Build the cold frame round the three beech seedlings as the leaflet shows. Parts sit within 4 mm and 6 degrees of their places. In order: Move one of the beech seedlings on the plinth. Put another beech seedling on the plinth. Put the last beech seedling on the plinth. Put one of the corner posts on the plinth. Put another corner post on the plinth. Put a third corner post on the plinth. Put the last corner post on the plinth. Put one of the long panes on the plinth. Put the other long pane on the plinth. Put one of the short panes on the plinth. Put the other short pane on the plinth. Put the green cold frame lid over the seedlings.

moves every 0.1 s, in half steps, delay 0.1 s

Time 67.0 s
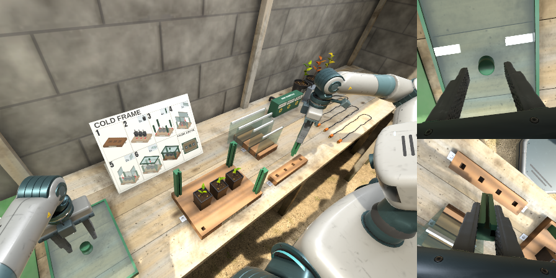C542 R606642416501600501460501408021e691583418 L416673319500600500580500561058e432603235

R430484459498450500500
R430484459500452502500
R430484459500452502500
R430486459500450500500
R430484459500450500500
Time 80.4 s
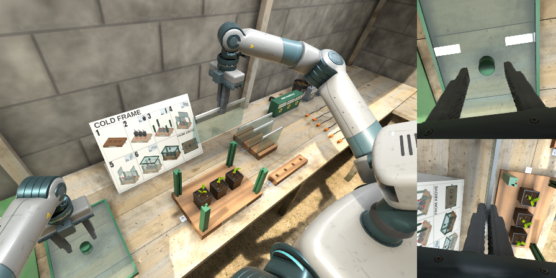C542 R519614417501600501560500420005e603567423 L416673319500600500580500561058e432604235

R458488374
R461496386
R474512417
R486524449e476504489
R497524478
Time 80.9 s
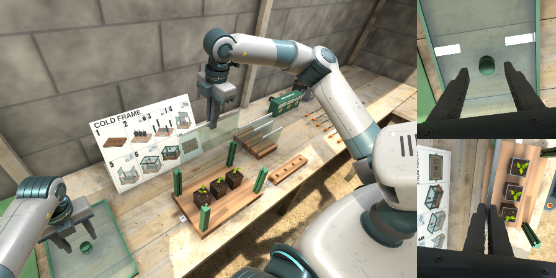C542 R510614393501600501560500420005e591562415 L416673319500600500580500561058e432603235

hold
hold
hold
hold
hold
hold
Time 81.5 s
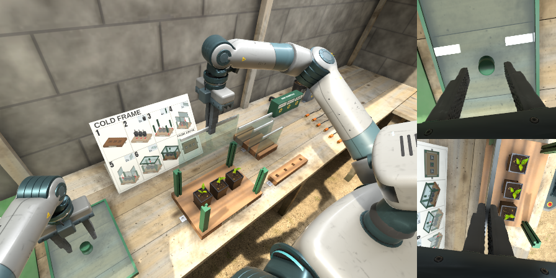C542 R510616392501600500560500420005e591563415 L416673319500600500580500561058e432604235

R506496502
hold
hold
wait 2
R502502496500498502500
R500508496
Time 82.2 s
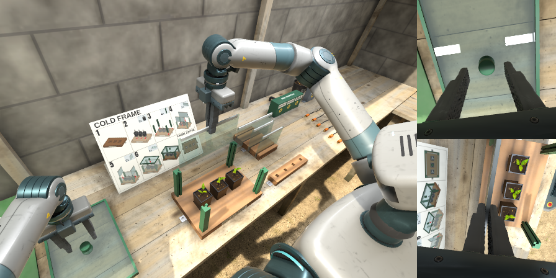C542 R510616392501600500560500420005e591563415 L416673319500600500580500561058e432604235

R500514496
R502516496498500502500
R502516496
R504516498
hold
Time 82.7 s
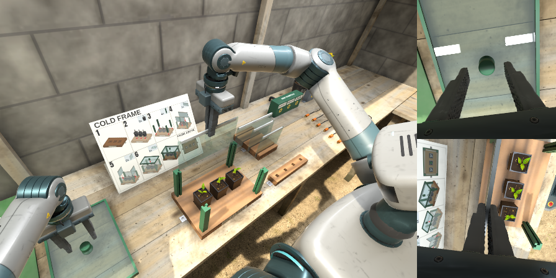C542 R510619392500600500560500420005e591565416 L416673319500600500580500561058e432604235

hold
hold
hold
R502514498
R502534498
R504562500
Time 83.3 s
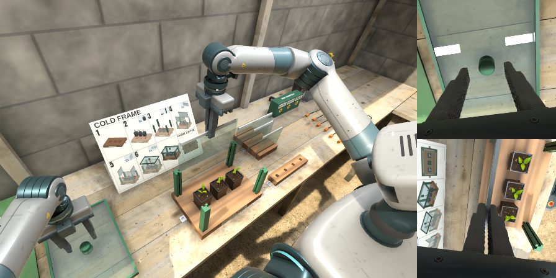C542 R510621391500600499561500420005e591566417 L416673319500600500580500561058e432604235

R504582500
R504594500
R504600498
R504598498
R504592498e491548514
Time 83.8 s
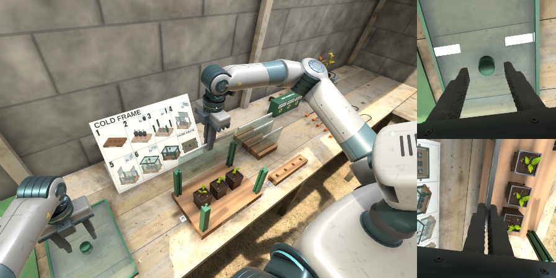C542 R510638392500600499561500420005e591575421 L416673319500600500580500561058e432604235

R504574500
R502554498
R502530498
hold
hold
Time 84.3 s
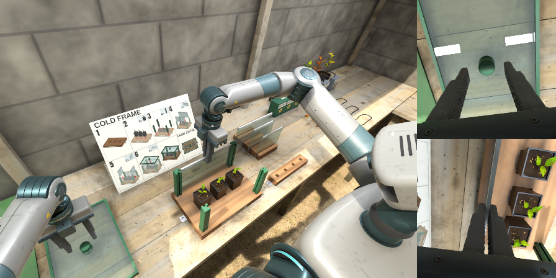C542 R510653391500600499561500420005e590583423 L416673319500600500580500561058e432604235

hold
R504500500500500500522
hold
hold
hold
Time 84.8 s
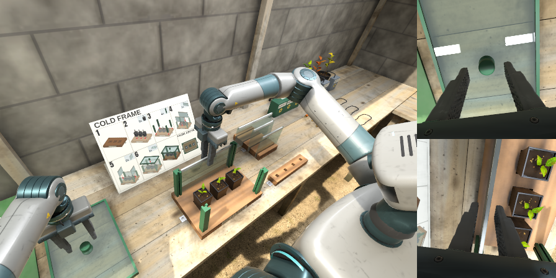C542 R510654391500600500561500420027e590583423 L416673319500600500580500561058e432604235

R502494500
R502478500
R504458500
R510428506
R519408517
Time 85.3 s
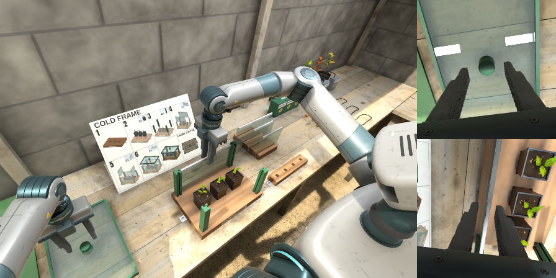C542 R510651392500600500561500420027e590582423 L416673319500600500580500561058e432604235

R542416544
R563440571500500500503
R582470592
R587490602e594508536
R591500604e596512535
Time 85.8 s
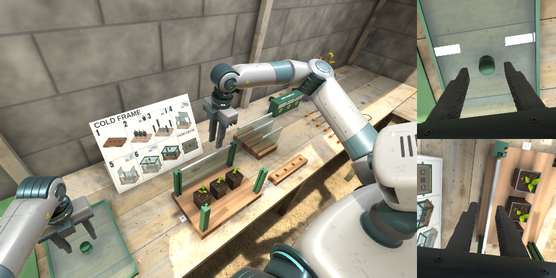C542 R518637402499600500561500420030e601576426 L416673319500600500580500561058e432604235

R591502602
R591502602
R591504602
R591504604
R589504604502500498503
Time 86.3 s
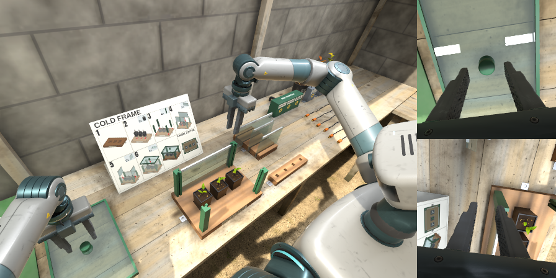C542 R537638423499600499561500421030e622579432 L416673319500600500580500561058e432603235

R589502604
R589502602e574516505
R591502602e570514503
R591504602e566514501
R588502598
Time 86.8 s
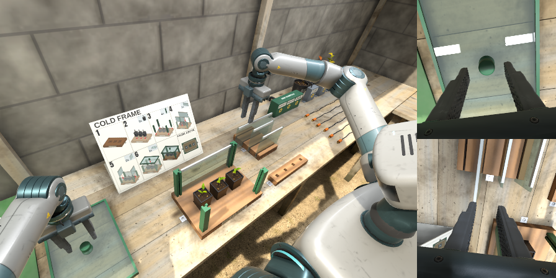C542 R555639445500600500561500421033e639583434 L416673319500600500580500561058e432604235

R580502590
R563502571
R546502550
R527500529
hold
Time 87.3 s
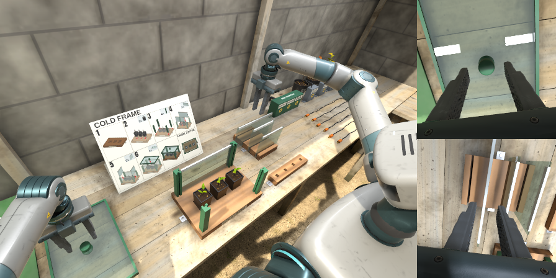C542 R570639463500600499561500421033e649586434 L416673319500600500580500561058e432604235

hold
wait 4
R502500498
hold
hold
R500512496
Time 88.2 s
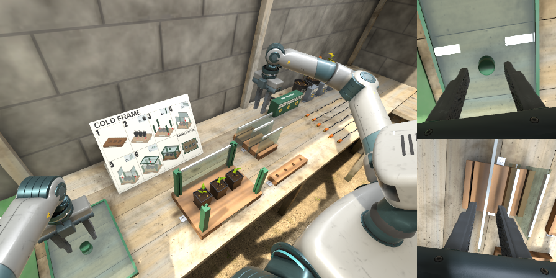C542 R571640464500600500561500421033e650586434 L416673319500600500580500561058e432604235

R500528496500502500500
R500552496
R502568498
R502578498
R504578498
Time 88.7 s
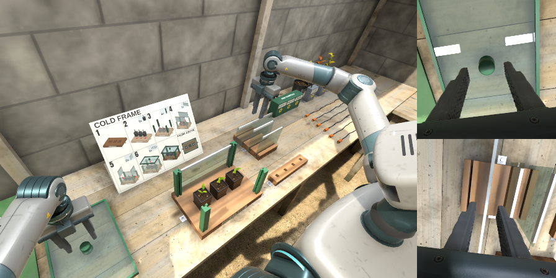C542 R571648464501600500560500420033e650590435 L416673319500600500580500561058e432603235

R504564498
R504546498e502516502
R502524498e496508502
hold
hold
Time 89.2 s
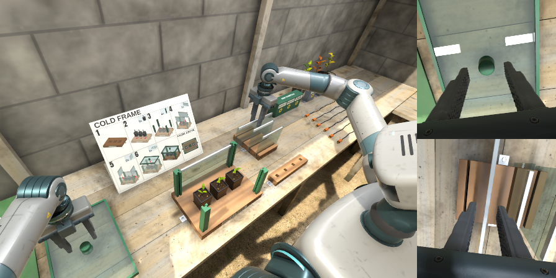C542 R571660464501600500560500420033e652595436 L416673319500600500580500561058e432604235

R502498500500500500466
hold
hold
hold
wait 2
R502480500
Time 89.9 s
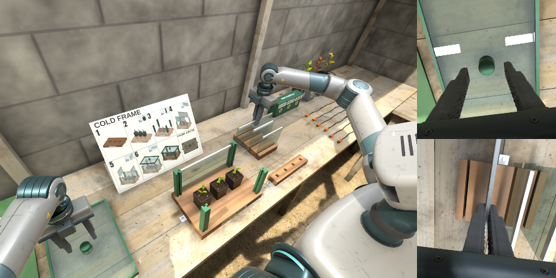C542 R571660464501600500560499420005e651596436 L416673319500600500580500561058e432604235

R502456500
R502418498
R500390494
R497372486
R493366472e479434487
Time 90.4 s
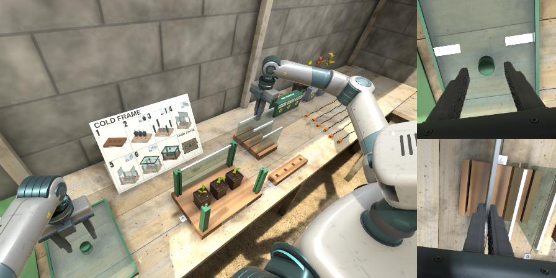C542 R571649464501600500560500420006e651591435 L416673319500600500580500561058e432604235

R488370451e477432485
R481380431e479434483
R474396411e477436481
R469412396e477426475
R465426386e475426473
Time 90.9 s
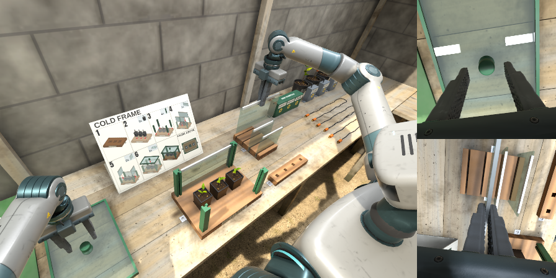C542 R567624454500600500560500420005e647577432 L416673319500600500580500561058e432604235

R464436378e473436475
R464444374e465448478
R464452372e463452478
R462460370e457454478
R460466368e453454476
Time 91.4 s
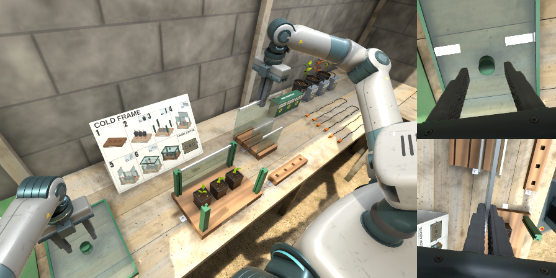C542 R559610429501600501560500420005e642564427 L416673319500600500580500561058e432604235

R458474366e447458475
R458482366e443458473
R458490364e439462473
R458496366e435462471
R460504364e429464469
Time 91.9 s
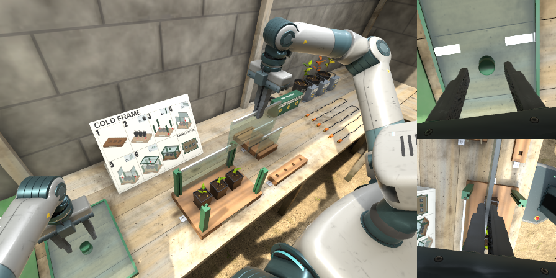C542 R550605401501600501560500420005e631554421 L416673319500600500580500561058e432604235

R460512366e425466466
R458518366e422468462
R460522368e412482466
R462526374
R465532388
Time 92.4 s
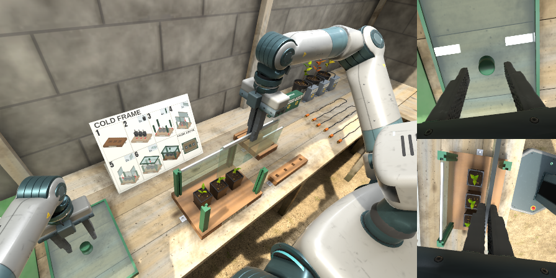C542 R541608374501600501560500420005e616546413 L416673319500600500580500561058e432603235

R478536421
R488538453
R497526482498500502500
R502514494
hold
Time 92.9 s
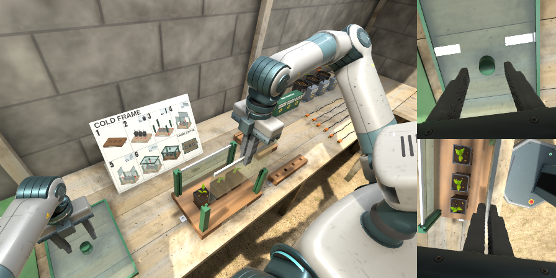C542 R536616358501600500560500420005e604545409 L416673319500600500580500561058e432603235

hold
hold
R502506498
R502516498500498502500
R502524498
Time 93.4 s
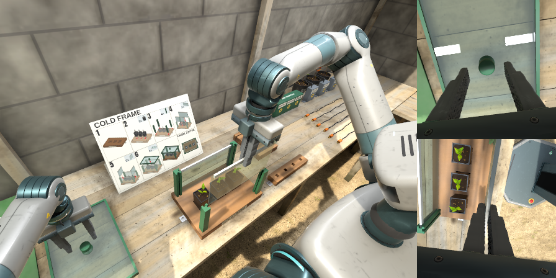C542 R536616358500600500560500420005e603546409 L416673319500600500580500561058e432603235

R504524498
hold
R502506498
hold
hold
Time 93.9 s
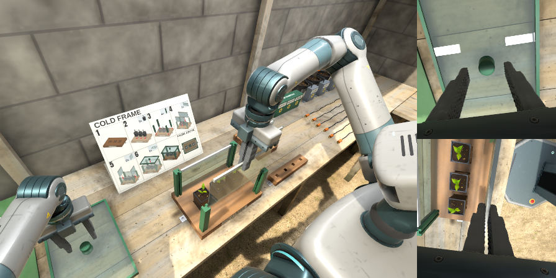C542 R535621358500600500561500420005e603548410 L416673319500600500580500561058e432603235

hold
R504514500
R504534500
R504562500
R504582498e477536515
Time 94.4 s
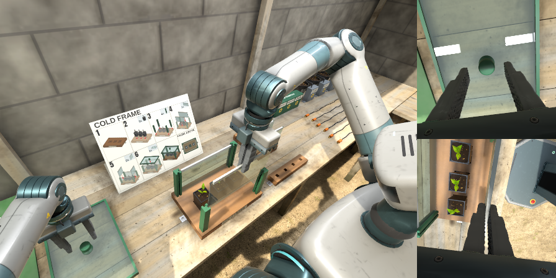C542 R535624358500600500561500420005e602549411 L416673319500600500580500561058e432603235

R502594498e473540517
R504598498e471544517
R504598500e469546517
R504592500e469546517
R504576500e473540513
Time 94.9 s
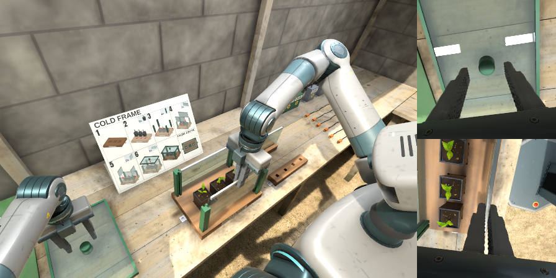C542 R535644358500600500561500420005e597557414 L416673319500600500580500561058e432604235

R502554498e480530509
R502530498
hold
hold
hold
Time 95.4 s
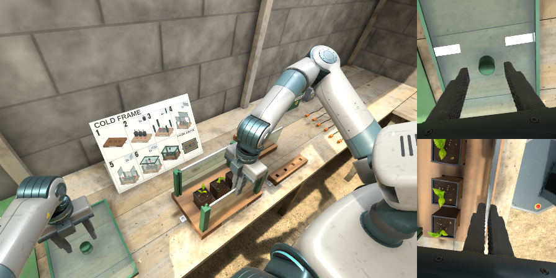C542 R535654358500600500561500420005e593562416 L416673319500600500580500561058e432603235

R504500500500500500522
hold
hold
hold
R504488498
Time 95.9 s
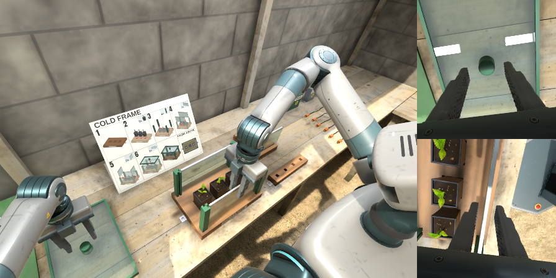C542 R535654358500600500561500420027e593562416 L416673319500600500580500561058e432603235

R504468498
R506440504
R511414517
R528412541
R549436572e593490530
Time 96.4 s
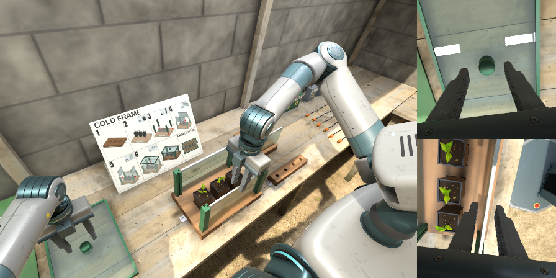C542 R536644359500600500561500420027e596559415 L416673319500600500580500561058e432603235

R565470599500500500503e610512545
R573496616e618530550
R574508620e618542550
R576514620e618546544
R577514618e616546535
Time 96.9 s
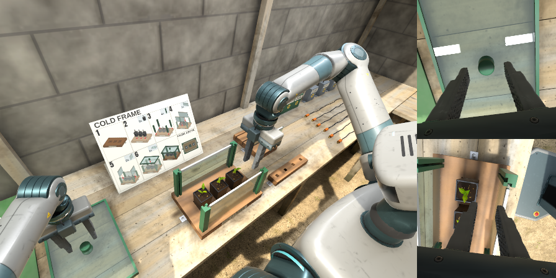C542 R549639380499600500561500420030e619561424 L416673319500600500580500561058e432604235

R577514618e615546527
R577514618e611550521
R576514620e606546513
R576514620502500498503
R576514620
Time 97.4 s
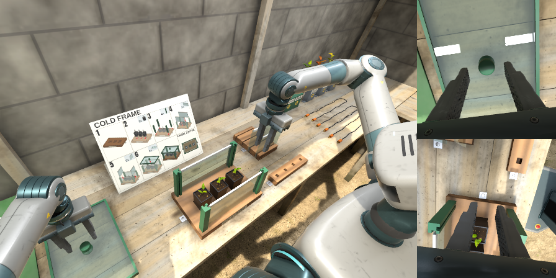C542 R565642405499600499561500421030e645571430 L416673319500600500580500561058e432604235

R574512620
R574514620
R575512618e572536493
R571512611e562530491
R562510595
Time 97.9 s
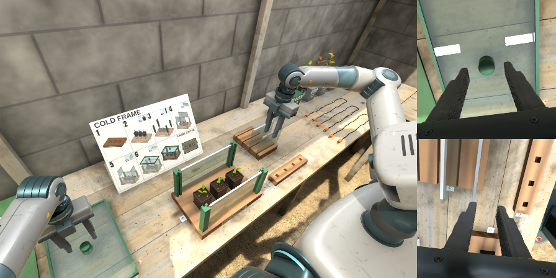C542 R578645428500600499561499421033e664580430 L416673319500600500580500561058e432604235

R547508572
R530504545
R517502523
hold
hold
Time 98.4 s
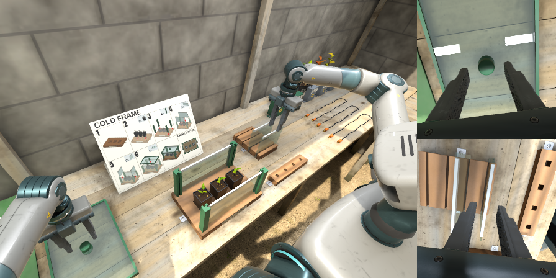C542 R588647443500600500561500421033e672584428 L416673319500600500580500561058e432604235

hold
R502512500500502500500
R502528500
R502548498
R502560498
R502556498
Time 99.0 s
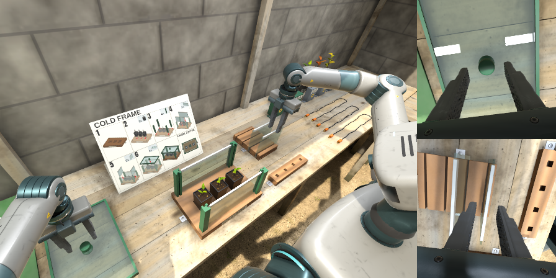C542 R588651443500600500560500420033e672586429 L416673319500600500580500561058e432604235

R502544498
R502524500
R502510498
hold
R502500498502500500466
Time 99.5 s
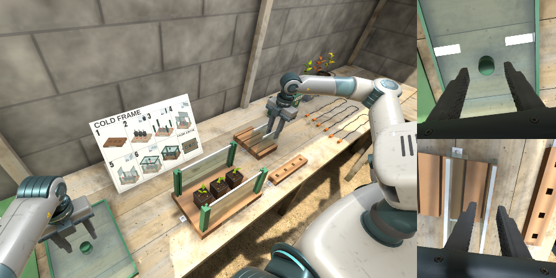C542 R587659443500600500560500420033e672590430 L416673319500600500580500561058e432604235

hold
hold
hold
hold
hold
R504478498e496484498
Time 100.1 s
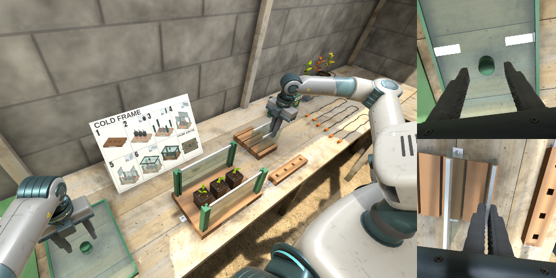C542 R587660443500600501560501420005e672590430 L416673319500600500580500561058e432604235

R502454498
R502416498
R498392494500496500500
R489380483500486500500
R477386469500472498500e468446495
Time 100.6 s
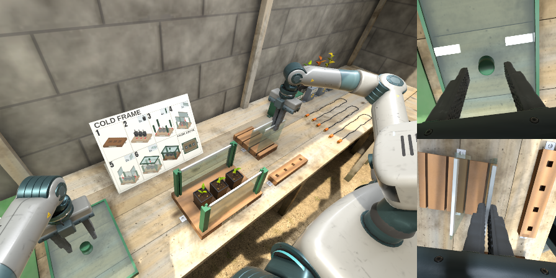C542 R587646442500600500561500421005e672585429 L416673319500600500580500561058e432604235

R468408456500460498500e460452498
R464428450500454500500e458458498
R462444446498452500500
R462448446500450500500
R462450446500450500500
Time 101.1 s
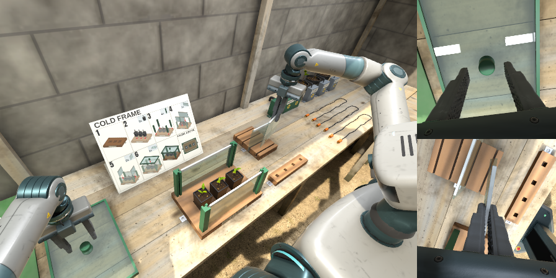C542 R580629433501600500581500442005e665575428 L416673319500600500580500561058e432604235

R460452446500450500500
R460452448498452500500
R460454448498452500500
R462460448500450500500e452474498
R462464446500450502500e454476498
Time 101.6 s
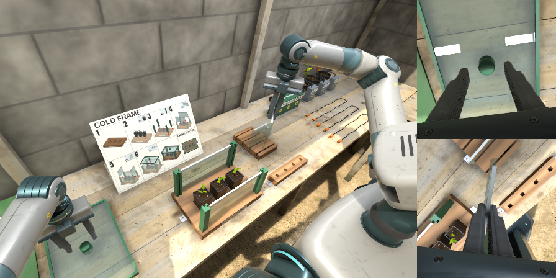C542 R571619423501600500597499474005e655570428 L416673319500600500580500561058e432604235

R462470446500450500500e452478498
R462476446500452500500
R462484448500452500500
R462486446500450500500
R462488448498450500500
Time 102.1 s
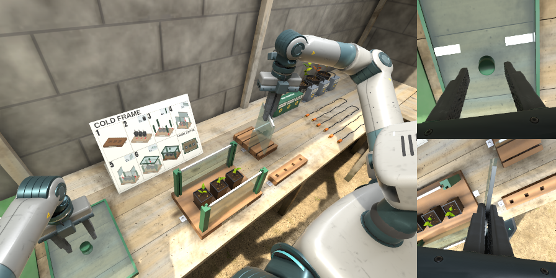C542 R563614412501600501599499510005e645565427 L416673319500600500580500561058e432604235

R462488446498450500500
R462488446500452500500e444492497
R462488446500452502500e446492495
R464492448500454502500e446494495
R468498454500456502500e450502498
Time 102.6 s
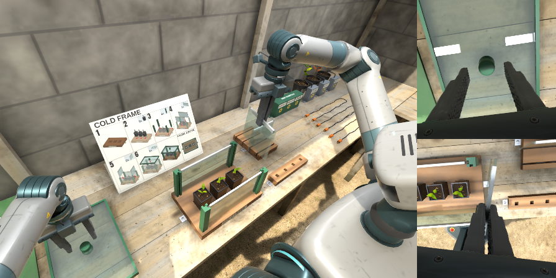C542 R554612401500600501590499545005e634564427 L416673319500600500580500561058e432603235

R478514467500468500500e460510502
R487526479500480500500e476516505
R496524490
hold
hold
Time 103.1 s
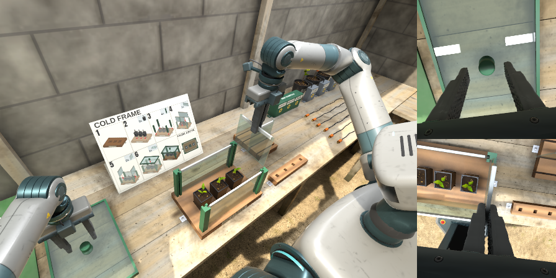C542 R550616395500600501580499560005e627565427 L416673319500600500580500561058e432604235

hold
hold
R504506500
R506512498498500500500
R506518498
R506518498
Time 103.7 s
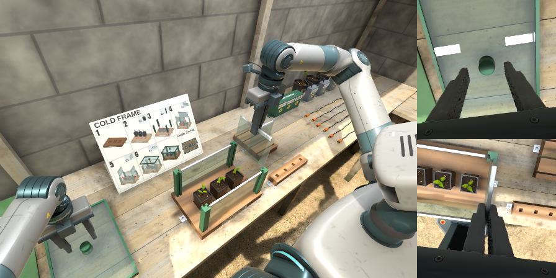C542 R550617395500600500580500560005e627566428 L416673319500600500580500561058e432604235

R504516500
R504514500
hold
R502504498
hold
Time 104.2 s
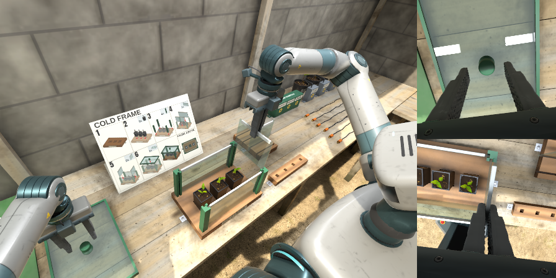C542 R550621395500600500580500560005e627568429 L416673319500600500580500561058e432604235

hold
hold
hold
R504514498
R504534498
R504562500
